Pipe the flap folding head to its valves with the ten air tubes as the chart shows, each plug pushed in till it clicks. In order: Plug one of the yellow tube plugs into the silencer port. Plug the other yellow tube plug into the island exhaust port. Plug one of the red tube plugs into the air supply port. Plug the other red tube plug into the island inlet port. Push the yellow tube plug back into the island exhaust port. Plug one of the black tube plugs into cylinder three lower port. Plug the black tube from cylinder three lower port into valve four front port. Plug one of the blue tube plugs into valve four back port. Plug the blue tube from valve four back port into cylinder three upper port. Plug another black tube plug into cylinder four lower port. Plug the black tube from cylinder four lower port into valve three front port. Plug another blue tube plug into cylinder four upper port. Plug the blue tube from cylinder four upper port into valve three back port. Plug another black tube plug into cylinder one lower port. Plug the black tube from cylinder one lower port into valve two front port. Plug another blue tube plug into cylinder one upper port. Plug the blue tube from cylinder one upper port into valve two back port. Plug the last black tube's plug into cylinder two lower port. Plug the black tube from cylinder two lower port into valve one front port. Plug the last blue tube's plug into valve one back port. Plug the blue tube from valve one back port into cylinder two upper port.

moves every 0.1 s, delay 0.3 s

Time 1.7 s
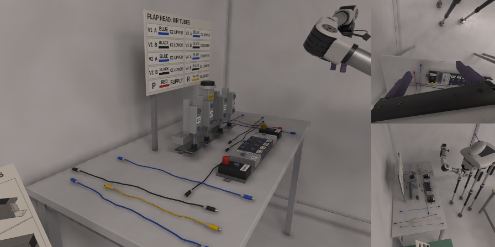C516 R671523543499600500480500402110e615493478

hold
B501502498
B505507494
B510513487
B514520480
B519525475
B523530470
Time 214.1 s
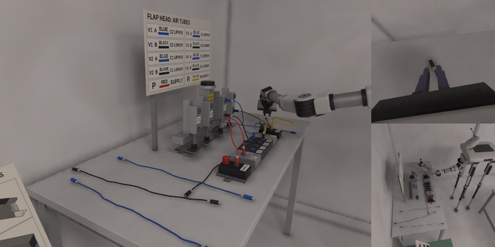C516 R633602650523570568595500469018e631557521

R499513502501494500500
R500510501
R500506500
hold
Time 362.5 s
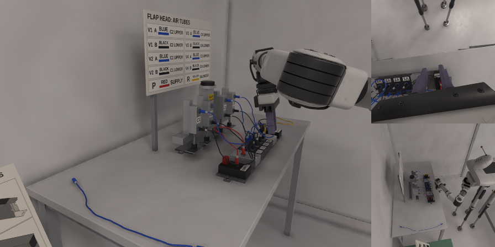C516 R574567450522597490455501410028e556514365

hold
hold
B501502500
B503506500
B506512500
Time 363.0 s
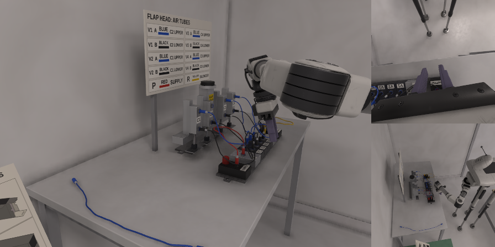C516 R574570447525596488456500410028e557516363

B509518500
B512524500
B515529500
B517533501
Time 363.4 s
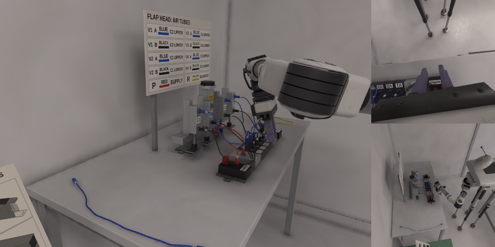C516 R570570445525596488456500410028e552516361

B518537501
B520539500
B521541500
R500500500 B521541500
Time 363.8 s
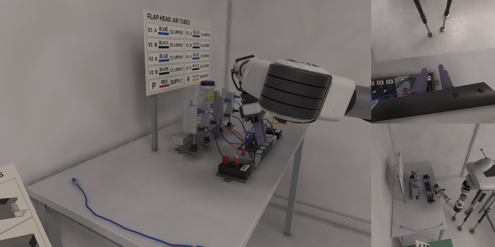C516 R558570437525596488456500410028e539516352

B520541501
B520540501
B519538500
B518534500
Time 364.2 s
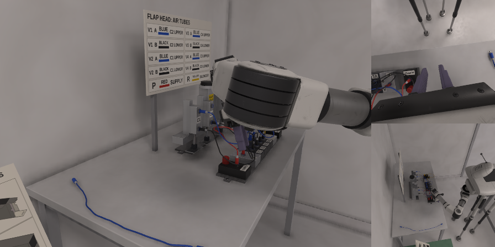C516 R541570426525596488456500410028e522516341

B515530500
B513525500
B510520500
B507515501
